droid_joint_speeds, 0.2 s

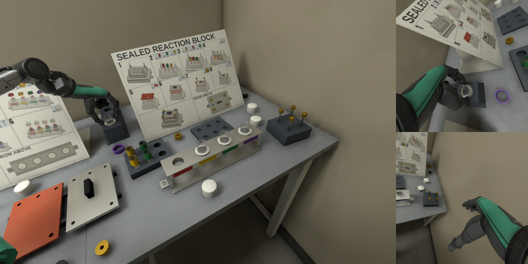R joints 116 48 -61 103 -102 101 -134, 530 -169 306, 0 1 -100, 100 9 0, 96, tips 15 -12 123, 21 106 124, 4 106 125, -13 107 122, -28 104 102. L joints 87 98 -71 92 104 -58 -20, 491 539 84, 0 0 -100, -98 20 0, 38, tips 14 -20 125, 24 -73 126, 7 -73 125, -10 -40 66, -21 -39 59. Torso joints 160. Base. Head 24 27. Camera 187 37 389, 68 36 -64, 40 -91 -10

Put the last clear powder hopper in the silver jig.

[0.00, 0.00, 0.00, 0.00, 0.00, 0.00, 0.00, 0.00, 0.000, 0.000, 0.000, 0.000, 0.000, 0.000, 0.000, 0.000, 0.000, 0.000, 0.000, 0.000, 0.000, 0.000, 0.000, 0.00, 0.00, 0.00, 0.00, 0.00, 0.00, 0.00, 0.75, 0.005, -0.045, 0.000, 0.000, 0.045, 0.000, 0.000, 0.040, 0.000, 0.000, 0.000, 0.000, 0.000, 0.000, 0.000, 0.000, 0.000, 0.000, 0.00, 0.00, 0.00]
